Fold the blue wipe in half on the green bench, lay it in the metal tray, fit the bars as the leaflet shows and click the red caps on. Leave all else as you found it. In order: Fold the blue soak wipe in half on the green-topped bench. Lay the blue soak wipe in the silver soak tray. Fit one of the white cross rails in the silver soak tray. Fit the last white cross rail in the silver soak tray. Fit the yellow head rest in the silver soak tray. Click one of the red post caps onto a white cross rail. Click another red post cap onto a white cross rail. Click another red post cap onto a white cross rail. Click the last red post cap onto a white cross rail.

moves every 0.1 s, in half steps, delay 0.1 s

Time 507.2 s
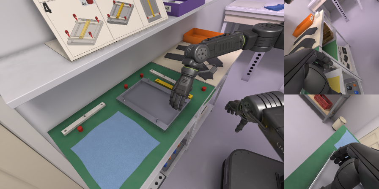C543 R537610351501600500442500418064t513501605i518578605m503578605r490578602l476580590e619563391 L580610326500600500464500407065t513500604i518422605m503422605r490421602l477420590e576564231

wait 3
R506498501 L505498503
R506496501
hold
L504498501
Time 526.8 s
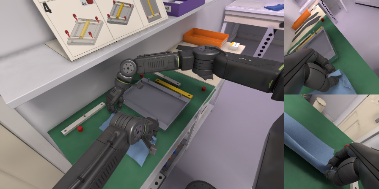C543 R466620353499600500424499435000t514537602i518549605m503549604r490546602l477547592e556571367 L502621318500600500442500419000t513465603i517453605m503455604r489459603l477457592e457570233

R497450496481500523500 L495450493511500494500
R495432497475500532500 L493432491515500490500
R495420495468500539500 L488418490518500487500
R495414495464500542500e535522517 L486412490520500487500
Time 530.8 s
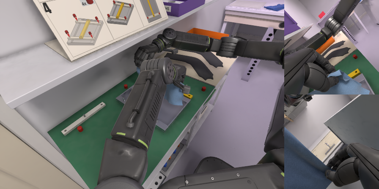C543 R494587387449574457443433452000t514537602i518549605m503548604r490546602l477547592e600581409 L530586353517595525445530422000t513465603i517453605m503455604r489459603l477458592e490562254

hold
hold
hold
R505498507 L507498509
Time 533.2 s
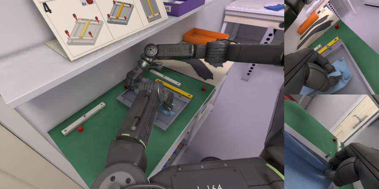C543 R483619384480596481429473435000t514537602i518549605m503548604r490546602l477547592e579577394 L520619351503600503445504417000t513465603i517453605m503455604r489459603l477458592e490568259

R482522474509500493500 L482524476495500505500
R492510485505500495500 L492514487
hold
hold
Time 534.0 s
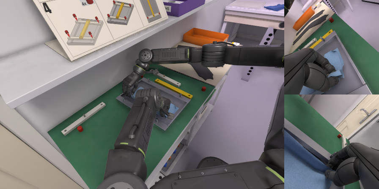C543 R479623380485598486428479434000t514537602i518549605m503548604r490546602l477547592e572576385 L517623347500600500445500417000t513465603i517453605m503455604r489459603l477458592e490569256

R523466521490500512500 L519464519502500500500
R533450529486500516500 L529450528
R540438538483500519500e558504564 L534438535504498497500
R545432542481500521500e560502562 L539434541504500497500
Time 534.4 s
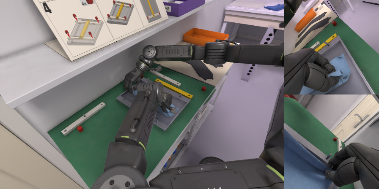C543 R482618383478596481430471435000t514537602i518549605m503548604r490546602l477547592e578577392 L520618350500600501445501417000t513465603i517453605m503455604r489459603l477458592e490568258

R548432547481500521500 L541432544505500495500
R548434549481500519500 L543434546507500495500
R548438549482500517500 L544436548507500495500e499472549
R546444548484500517500 L543442546e502474552
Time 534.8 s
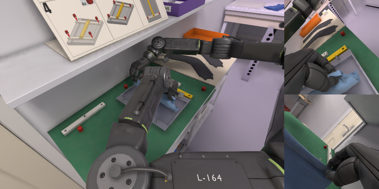C543 R489607391468590471434457439000t514537602i518549605m503548604r490546602l477547592e588578402 L526607357503600504445505417000t513465603i517453605m503456604r489459603l477458592e489564265

R543452546486500514500 L541450542506500497500e504476550
R541460542490500512500 L538460539
R538472537491498509500 L533470533504500497500
R533478531 L529478530504500497500
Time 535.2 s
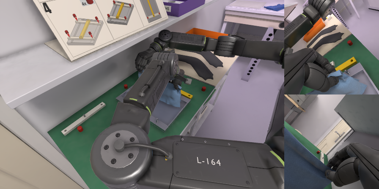C543 R496599398460585465437447443000t514537602i518549605m503548604r490546602l477547592e596579407 L533599365505600507445508417000t513465603i517453605m503456604r489459603l477458592e490560273

R526486526495500505500 L524484523
R519488519 L517490516
L511494508
hold
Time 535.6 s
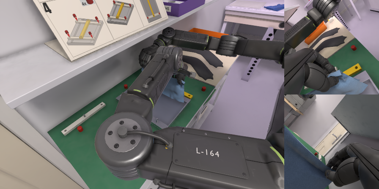C543 R500596402458583463439444444000t514537602i518549605m503548604r490546602l477547592e600579409 L536596369506600508445509417000t513465603i517453605m503456604r489459603l477458592e490559278

L502498500
hold
hold
hold
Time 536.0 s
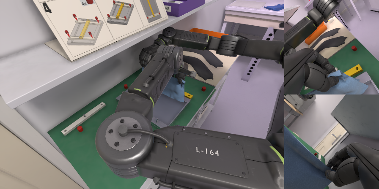C543 R500596403458583463439444444000t514537602i518549605m503548604r490546602l477547592e600579409 L536596369506600508445510417000t513465603i517453605m503456604r489459603l477458592e491559279

hold
R501498496 L501498496
hold
hold
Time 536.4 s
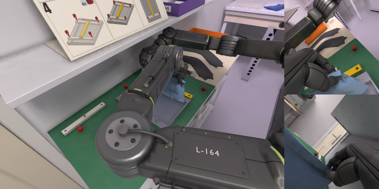C543 R500596403458583463439444444000t514537602i518549605m503548604r490546602l477547592e600579409 L536596369506600508445510417000t513465603i517453605m503456604r489459603l477458592e490559279

hold
hold
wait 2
R499504496502498498500 L499506496
R497510494503498495500 L497514494500500502500
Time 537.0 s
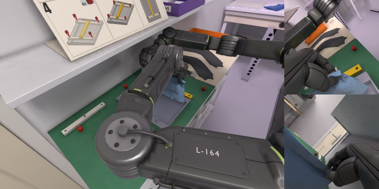C543 R500596402458583463439444444000t514537602i518549605m503548604r490546602l477547592e600579409 L536596369506600508445510417000t513465603i517453605m503456604r489459603l477458592e490559279

R495516491505498493500 L495522491
R490518487507500493500 L492524487498500502500
R480516475 L482522476
R470514462505500495500 L472518466496500503500
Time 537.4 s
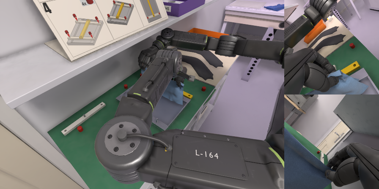C543 R498599401462585464437448442000t514537602i518549605m503548604r490546602l477547592e598579409 L535600367505600507445509417000t513465603i517453605m503456604r489459603l477458592e490560278

R462514451505500495500e460490480 L465516457496500503500
R458518448507500493500 L460518451496500503500
R458526448509500491500 L460526450496500503500
R458534448510500488500 L460534451494500503500
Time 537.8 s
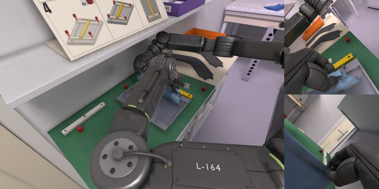C543 R492602394465588467436452440000t514537602i518549605m503548604r490546602l477547592e593578406 L529603361503600506445507417000t513465603i517453605m503456604r489459603l477458592e489562271

R460544450514500486500 L462544453494500503500e499510452
R462550453516500485500 L465550457495500505500e502516459
R468552460516500485500 L470554462e503518465
R472552466516500485500 L475554467496500503500e504522471
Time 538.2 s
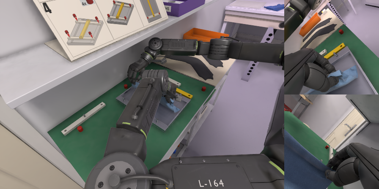C543 R485610386472592473432462437000t514537602i518549605m503548604r490546602l477547592e585577399 L522610353502600503445504417000t513465603i517453605m503456604r489459603l477458592e489564262

R477554469516502483500 L477554471496500503500e503516477
R480552473516502483500 L480552475496500503500e503520481
R482546476514500486500 L483546478496500503500e502514490
R487536480513500490500 L487538484e503516491
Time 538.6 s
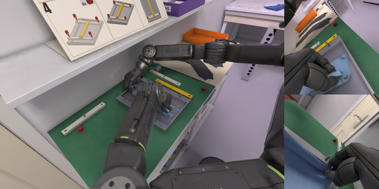C543 R481619382481596481429473435000t514537602i518549605m503548604r490546602l477547592e577576392 L518619348501600501445501416000t513465603i517453605m503456604r489459603l477458592e490567258

R494522487 L494524489
hold
L502504498
R504500499
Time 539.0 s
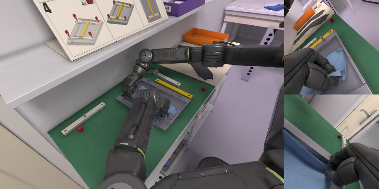C543 R479623380484598485428479433000t514537602i518549605m503548604r490546602l477547592e572576386 L517623347500600501445501416000t513465603i517453605m503455604r489459603l477458592e490569256

hold
Rm500499500
hold
Rr500499500
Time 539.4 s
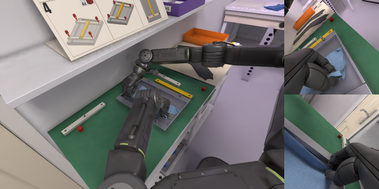C543 R479623380484598486428479434000t514537602i518549605m503548604r490546602l477547592e572576385 L517624346500600501445501416000t513465603i517453605m503455604r489459603l477458592e490569256

hold
R506498501 L504498501
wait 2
R506496499 L504498501
hold
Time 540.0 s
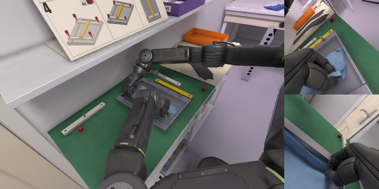C543 R479624380484598486428479433000t514537602i518549605m503548604r490545602l477547592e572576386 L517623347500600501445501416000t513465603i517453605m503455604r489459603l477458592e490569256

hold
hold
R509490507498500502500 L505490505
R514478514495500505500 L510478513
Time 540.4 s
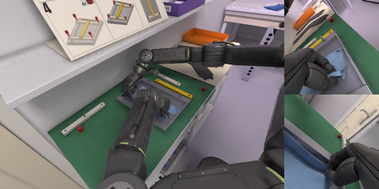C543 R480623380484598486428479433000t514537602i518549605m503548604r490545602l477547592e573576386 L517623347500600501445501416000t513465603i517453605m503455604r489459603l477458592e490569256

R525460529489500510500 L518458526502500500500
R534442539484500517500 L528442536504500497500
R544430550481500519500 L535430545
R549424557479500521500 L542424550506500497500
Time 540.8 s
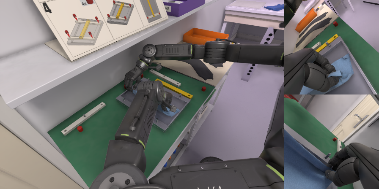C543 R483617384478596480430471435000t514537602i518549605m503548604r490545602l477547592e577576392 L520617351501600502445502416000t513465603i517453605m503456604r489459603l477458592e490568259

R556424560479500521500 L547422556507500495500
R558426564481500521500e563500553 L551424557507500495500e501470559
R558434562482500517500e557496544 L551434555507500495500e503472560
R556444558486500514500 L548444549e505476558
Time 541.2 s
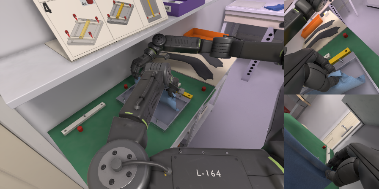C543 R491604394467590470434456439000t514537602i518549605m503548604r490545602l477547592e589577403 L527604360503600505445506417000t513465603i517453605m503456604r489459603l477458592e489563268

R548458549489500510500 L541458542506500497500e506482550
R541470540493500507500 L534470535
R531480532495500505500 L526480526504500497500
R523488521 L519486519
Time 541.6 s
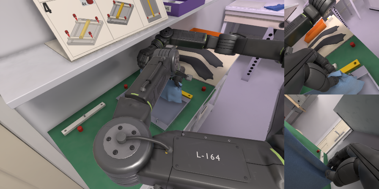C543 R498598403462586465437449442000t514537602i518549605m503548604r490545602l477547592e597577408 L534598368505600507445509417000t513465603i517453605m503456604r489459603l477458592e490559276

R514492510
L507496503502500500500
hold
hold
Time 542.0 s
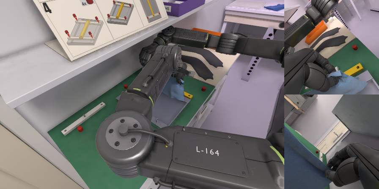C543 R500596405461585464437447443000t514537602i518549605m503548604r490545602l477547592e599577409 L535596370505600508445510417000t513465603i517453605m503456604r489459603l477458592e491559279

hold
hold
hold
R500500498 L500500498
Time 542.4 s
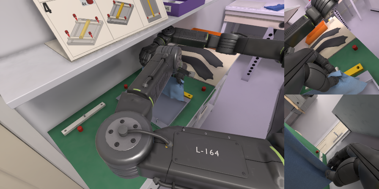C543 R500596405462585464437447443000t514537602i518549605m503548604r490545602l477547592e599577409 L535596370505599508445510417000t513465603i517453605m503456604r489459603l477458592e491559279

hold
hold
R502498498
L502498498
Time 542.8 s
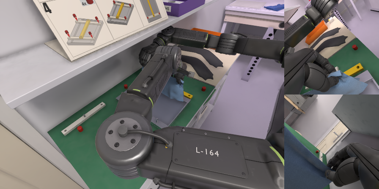C543 R500597405462585464437447443000t514537602i518549605m503548604r490545602l477547592e598577409 L535596370506599508445510417000t513465603i517453605m503456604r489459603l477458592e490559279

hold
hold
hold
hold
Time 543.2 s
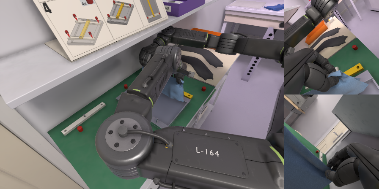C543 R500597405462585464437447443000t514537602i518549605m503548604r490545602l477547592e598577409 L535596369506599508445510417000t513465603i517453605m503456604r489459603l477458592e490559279

R501508496502500500500 L501510496
R499518494504500497500 L499520494
R497532492505500495500 L497534492498500502500
R492538489507500495500 L494540489
R482536476507500495500 L484540478496500503500
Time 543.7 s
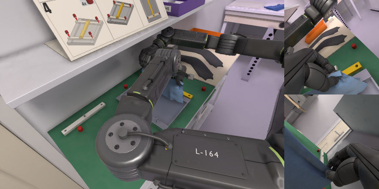C543 R500599404463586465437449442000t514537602i518549605m503548604r490545602l477547592e598577409 L535599369505600508445510417000t513465603i517453605m503456604r489459603l477458592e490560278

R470532460509500493500 L475536467
R458528448509500491500 L465530457496500503500
R452526441509500491500 L460530450496500503500
R448528439511500490500 L455532446496500503500
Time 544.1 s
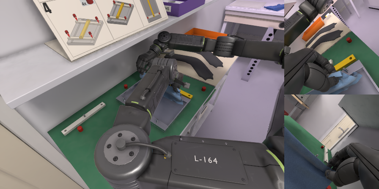C543 R495605399466589469435454440000t514537602i518549605m503548604r490545602l477547592e594579406 L531605365504600507445508417000t513465603i517453605m503456604r489459603l477458592e490564274

R448530437512500488500 L455536446494500503500e498510446
R450536441512500488500 L458540448494500503500e500510449
R455538444512500488500 L460540451494500503500e501510455
R460542450514500488500 L465542457494500503500e502512459
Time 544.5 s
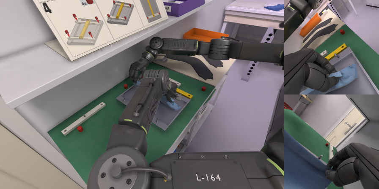C543 R486611390473593474432462437000t514537602i518549605m503548604r490545602l477547592e584577399 L523611356503600504445505417000t513465603i517453605m503455604r489459603l477458592e489566264

R465542455514500488500 L470542460494500503500
R472540464512500488500 L475540469
R482536472512500488500 L482536476497500505500
R489530483511502490500 L490530485
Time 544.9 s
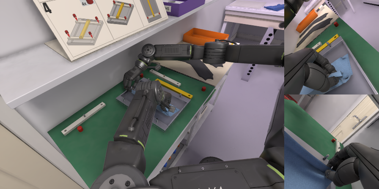C543 R480618382480596481430472435000t514537602i518549605m503548604r490545602l477547592e575576389 L518618349502600502445502417000t513465603i517453605m503455604r489459603l477458592e490568258

R496524488509502493500 L495522491496500503500
R499514494 L497514494
hold
hold
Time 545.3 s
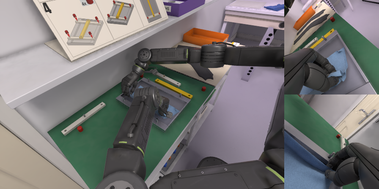C543 R478623380484598486428479434000t514537602i518549605m503548604r490545602l477547592e570575382 L516623347500600500445500416000t513465603i517453605m503455604r489459603l477458592e490569257

R506498497
hold
hold
hold
